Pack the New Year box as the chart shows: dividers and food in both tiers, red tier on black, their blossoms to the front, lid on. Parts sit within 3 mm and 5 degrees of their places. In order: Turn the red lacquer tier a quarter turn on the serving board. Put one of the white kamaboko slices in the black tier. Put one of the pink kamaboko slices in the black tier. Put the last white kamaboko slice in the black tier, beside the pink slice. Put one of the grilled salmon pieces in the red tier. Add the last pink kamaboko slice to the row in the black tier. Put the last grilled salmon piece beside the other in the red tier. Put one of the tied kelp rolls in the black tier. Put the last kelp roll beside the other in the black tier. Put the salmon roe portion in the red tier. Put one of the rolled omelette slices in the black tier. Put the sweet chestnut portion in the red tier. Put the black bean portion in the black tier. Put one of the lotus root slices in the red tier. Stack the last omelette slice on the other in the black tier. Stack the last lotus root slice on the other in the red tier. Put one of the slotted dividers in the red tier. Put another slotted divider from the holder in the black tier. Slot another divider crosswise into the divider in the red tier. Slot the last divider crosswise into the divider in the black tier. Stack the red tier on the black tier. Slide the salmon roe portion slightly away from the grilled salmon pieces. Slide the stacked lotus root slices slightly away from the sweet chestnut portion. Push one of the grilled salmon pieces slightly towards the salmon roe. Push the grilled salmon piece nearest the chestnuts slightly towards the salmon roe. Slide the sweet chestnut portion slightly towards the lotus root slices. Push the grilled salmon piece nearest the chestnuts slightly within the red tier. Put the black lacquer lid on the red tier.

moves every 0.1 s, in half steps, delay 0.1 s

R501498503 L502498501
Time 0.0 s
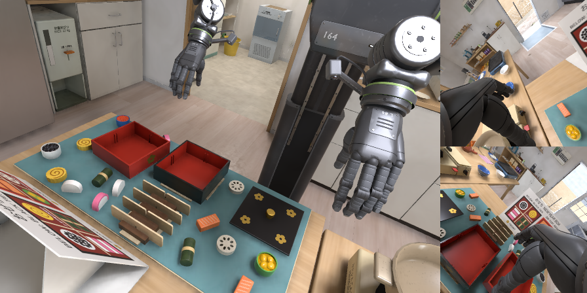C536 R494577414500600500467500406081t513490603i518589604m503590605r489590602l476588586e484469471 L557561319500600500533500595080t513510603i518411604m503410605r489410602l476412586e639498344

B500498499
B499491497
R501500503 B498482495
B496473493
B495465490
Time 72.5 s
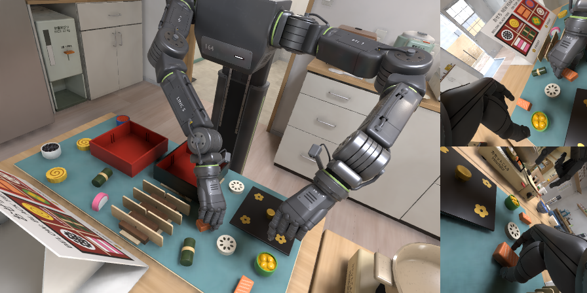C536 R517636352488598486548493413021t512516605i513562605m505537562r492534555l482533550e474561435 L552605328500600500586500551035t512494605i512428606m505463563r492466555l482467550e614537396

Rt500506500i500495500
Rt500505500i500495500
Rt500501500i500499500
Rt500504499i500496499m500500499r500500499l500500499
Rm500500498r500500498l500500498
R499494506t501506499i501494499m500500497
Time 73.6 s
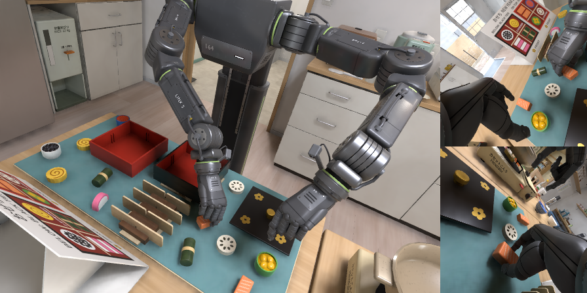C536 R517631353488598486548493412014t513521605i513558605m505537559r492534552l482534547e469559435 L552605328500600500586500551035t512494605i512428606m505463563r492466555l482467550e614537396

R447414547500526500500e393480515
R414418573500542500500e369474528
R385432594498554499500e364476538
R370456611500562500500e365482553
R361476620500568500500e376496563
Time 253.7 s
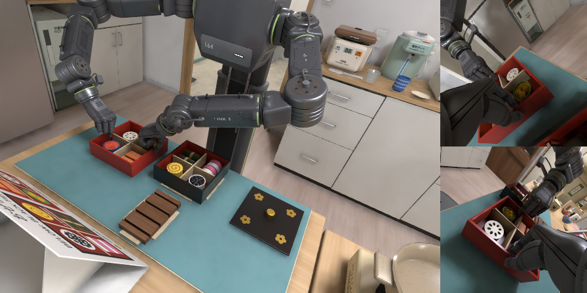C536 R433627418500600500588501453000t512532605i514546606m505537562r491534555l482532550e403551492 L471627406500600500588500453000t513468605i513453606m506463562r492467555l482468549e561560385

Rt502515494i503485494 Lt501492497i502509496m500500499r500500499l501499499
Rm500500497 Lt501488495i502514494m500500497r500500497l501500498
Rm500500497r500500498l501500498 Lt501487495i502515494
Rt500515494i498487494r500500498 Lm500500497l500500498
Rm500500497r500500498l500500498 Lm500500497r500500498l500500498
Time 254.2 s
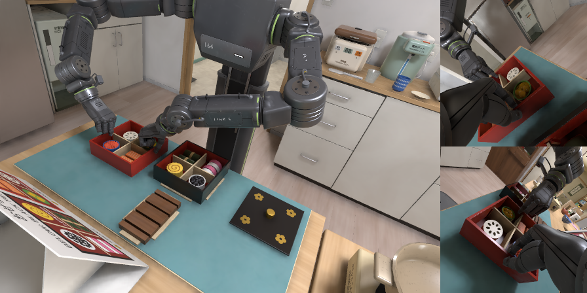C536 R433627418500600500588500453000t515531605i521543606m505537558r492534552l483533547e403551492 L471627406500600500588500453000t513466604i513454606m506463559r492467552l483467547e561560385

R501496503 L504496502r500500498
R501494503t499517494i494488494m500500498r500500498l500500498 L504494502t502489496m500500497r500500498l501499498
R501488503m500500498r500500498 L504490502
R501482503e498486499 L502482501m500500498r500500498l500499498
R501466503i499489495m500500498r500501498l500501499 L503466499m500500498
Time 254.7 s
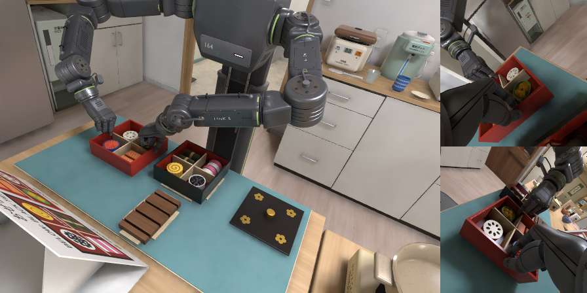C536 R433626418500600500588500453000t513531605i516543605m505537554r492533549l482533544e402550493 L471626406500600500588500453000t513466604i513453606m506463556r492467550l483466545e561560385

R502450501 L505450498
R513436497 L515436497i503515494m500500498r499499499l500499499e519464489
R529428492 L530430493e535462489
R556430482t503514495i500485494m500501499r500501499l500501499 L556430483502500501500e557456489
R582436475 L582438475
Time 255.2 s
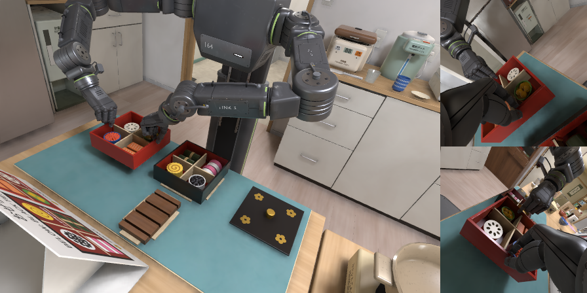C536 R436615417500600500588501453000t514533604i515545606m505537553r492535548l482534543e402544493 L475615405499600500588500453000t513466604i516454606m506463553r491466548l482465543e566553383

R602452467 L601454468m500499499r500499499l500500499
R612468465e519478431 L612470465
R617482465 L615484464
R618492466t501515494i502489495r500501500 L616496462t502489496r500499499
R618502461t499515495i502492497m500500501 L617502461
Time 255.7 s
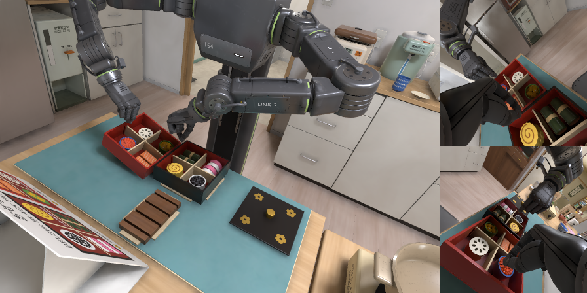C536 R457608410499600501588501453000t515532605i515540604m505538552r492535547l482535543e405540481 L496608398499600500588501453000t512464604i516458605m506462552r492465547l482465542e589549385

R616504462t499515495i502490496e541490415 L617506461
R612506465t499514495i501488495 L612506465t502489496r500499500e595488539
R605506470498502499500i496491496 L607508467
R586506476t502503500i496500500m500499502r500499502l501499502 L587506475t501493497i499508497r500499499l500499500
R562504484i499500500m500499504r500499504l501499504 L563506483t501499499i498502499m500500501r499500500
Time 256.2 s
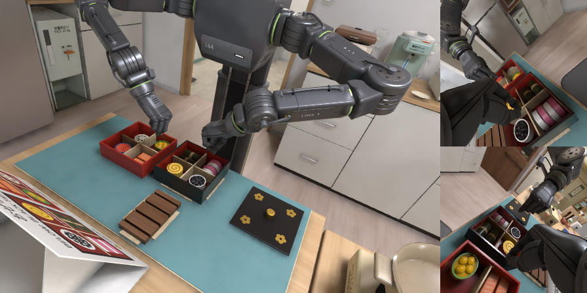C536 R479610402499600501588501453000t507536603i515539604m505538554r492536548l482535543e414537464 L518610390498600500588502453000t512464604i516457605m506462552r492464547l482465542e608547393

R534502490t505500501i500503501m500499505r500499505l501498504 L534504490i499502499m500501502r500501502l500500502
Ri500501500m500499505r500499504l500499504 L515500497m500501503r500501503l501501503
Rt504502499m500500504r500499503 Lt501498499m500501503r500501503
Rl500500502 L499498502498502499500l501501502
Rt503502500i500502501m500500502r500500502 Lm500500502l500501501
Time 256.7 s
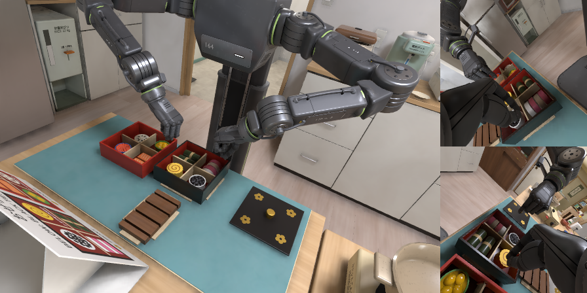C536 R484610401500600500588501452000t509534604i515540605m505537560r492534554l482533548e417538461 L523610388499600500588501453000t512466603i514457605m506463556r491465550l482466545e611547394

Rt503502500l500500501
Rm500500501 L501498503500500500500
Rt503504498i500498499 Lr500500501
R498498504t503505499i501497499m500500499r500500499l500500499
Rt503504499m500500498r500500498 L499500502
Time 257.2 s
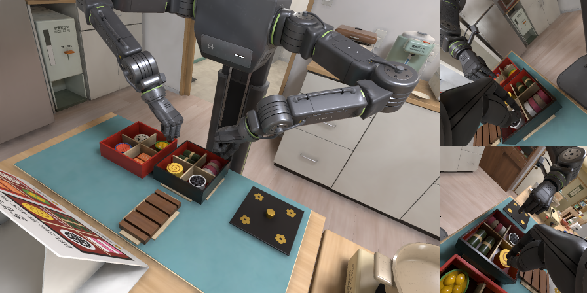C536 R484610401500600500588501452000t509535604i515541605m505537562r492534555l482533549e417538461 L523610389499600500588501452000t512466603i515457605m506463557r491465551l482466546e611547394

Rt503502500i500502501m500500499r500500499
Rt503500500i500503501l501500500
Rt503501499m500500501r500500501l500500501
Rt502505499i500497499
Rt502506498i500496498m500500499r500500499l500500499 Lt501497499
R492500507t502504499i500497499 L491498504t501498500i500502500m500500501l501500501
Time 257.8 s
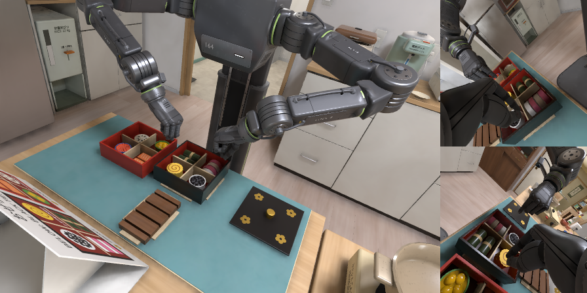C536 R484610401500600500588501452000t510535604i516542605m505537561r492534554l482533549e416538461 L523610388499600500588501452000t512466603i515457605m506463557r491465551l482466546e611547394

R478500516t502497500i500504501m501500500r499500500l501500500 L475498510t501502500i500497500m500500503r500500501
R450500533t502490500i499512501m500500502r500500502l500500501 L443498516t501507501i499493501m500500505r500502503l501501502
R417500552t502489500i498515501r500500502 L401498526t501507501i499492500r500501504l500501503
R388506571i498511500l500500501e439510602 L367504533r500501503l500501502e381512446
R368518583t501496500i499505499m500500501r500500501e439514619 L343514539i499497500
